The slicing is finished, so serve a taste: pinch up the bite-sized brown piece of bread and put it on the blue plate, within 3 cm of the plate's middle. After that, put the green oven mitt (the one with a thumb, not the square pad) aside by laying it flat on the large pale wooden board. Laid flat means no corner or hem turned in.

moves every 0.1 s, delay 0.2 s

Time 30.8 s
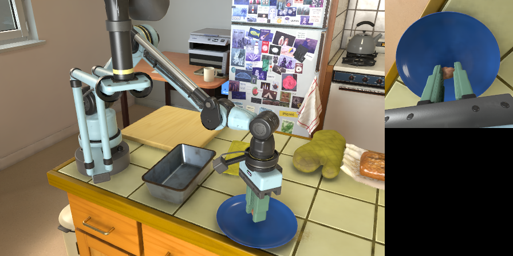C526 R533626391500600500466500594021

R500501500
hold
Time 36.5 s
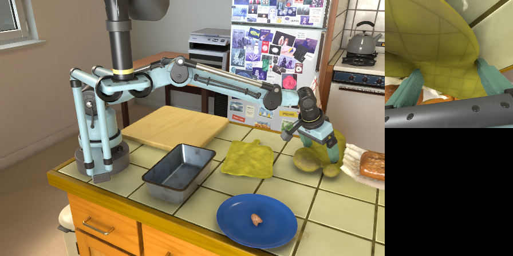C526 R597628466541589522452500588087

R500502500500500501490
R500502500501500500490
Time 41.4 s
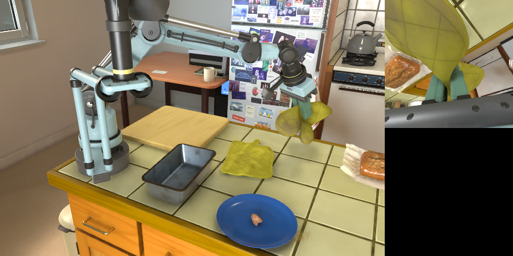C526 R581597470541589522452500588012

R448498524500486501500
R449497524500486500500
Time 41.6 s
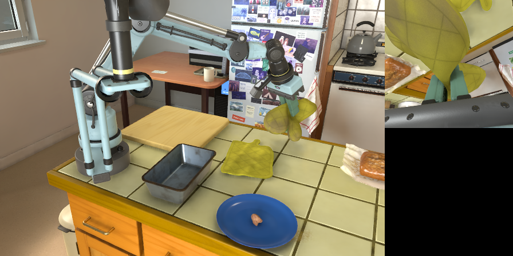C526 R570597475538589526443500582012

R448497524500486500500
R449498524500486501500
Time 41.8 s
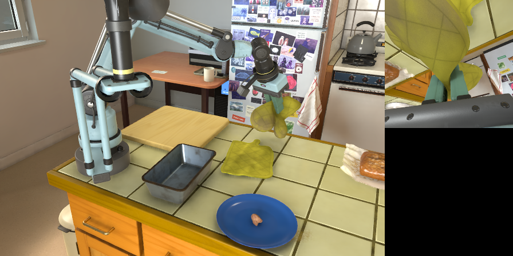C526 R559596480536589530436500577012

R449498524500486501500
R448498524500486501500
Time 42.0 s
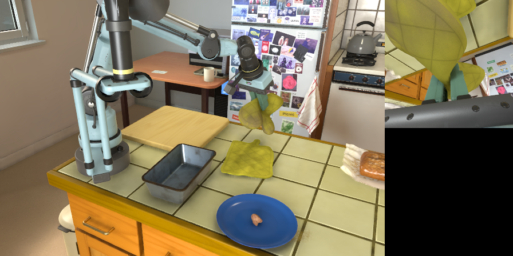C526 R549596485533589533429500571012

R448497524500486500500
R448497524501486500500
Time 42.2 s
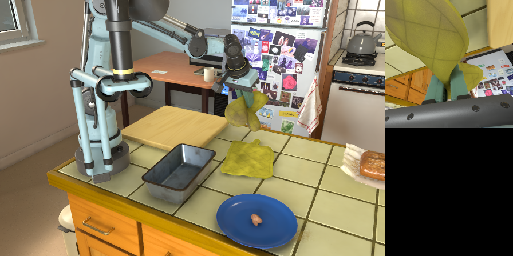C526 R538595490529589535423500564012

R449498524501486501500
R449498523500486501500
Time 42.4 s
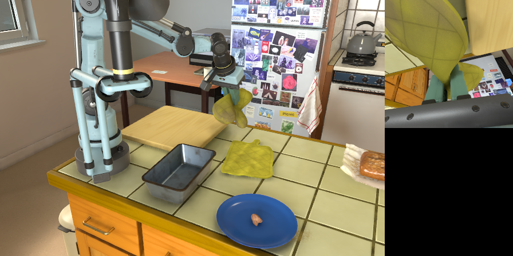C526 R527595495526589538418500557012

R448498523500485500500
R448500523500485500500
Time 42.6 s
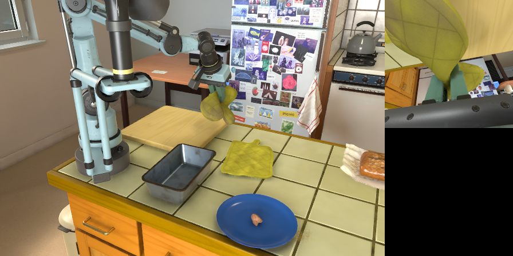C526 R517594499523589541413500549012

R449507523500486501500
R453516521500487501500
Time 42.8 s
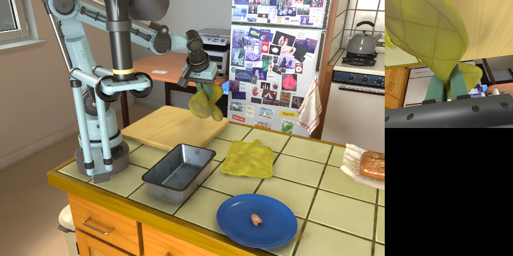C526 R506594504519589542409500540012

R461529518500491501500
R471539513
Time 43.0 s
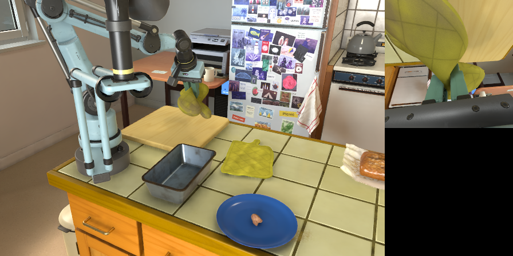C526 R495595509515589544405500532012

R483542508
R491540504
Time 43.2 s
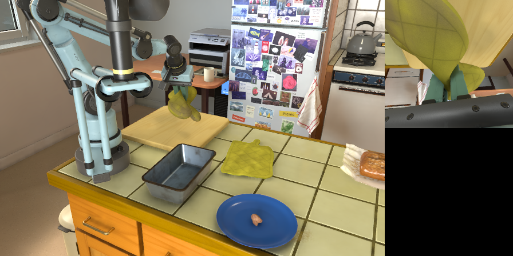C526 R487601513511589544403500525012

R497533501500499500500
R499525500500498500540
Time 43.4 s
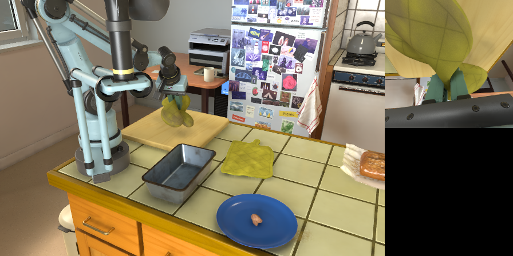C526 R483610515511589545403499525012

R500514500500499500540
R500505500500499500540
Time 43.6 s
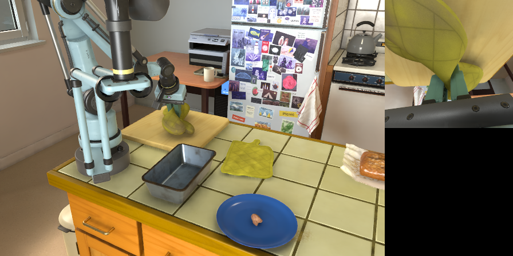C526 R482617515511589545403499525012

R499501500500499500540
R500500500500499500539
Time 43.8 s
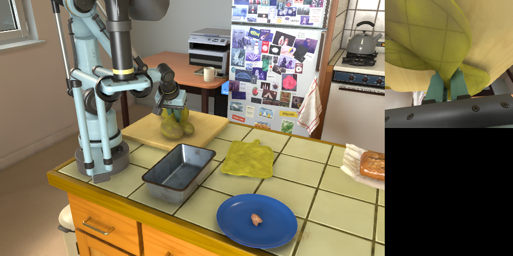C526 R482620515511589545403499525012

hold
hold
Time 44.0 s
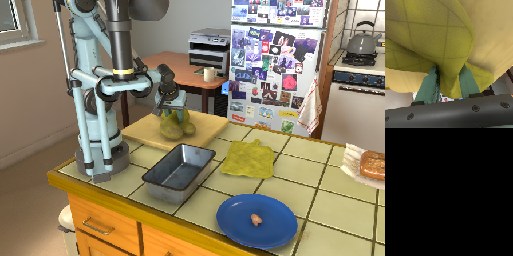C526 R482621515511589545403500524041

hold
hold
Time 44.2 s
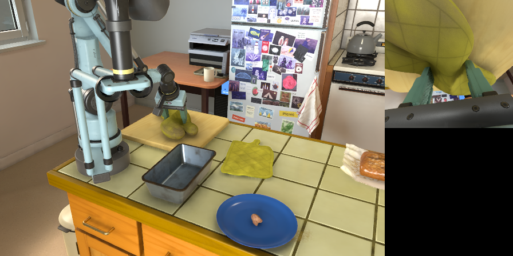C526 R482621515511589545403500524057

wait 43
R500485500500500500514
R500470500500500500529
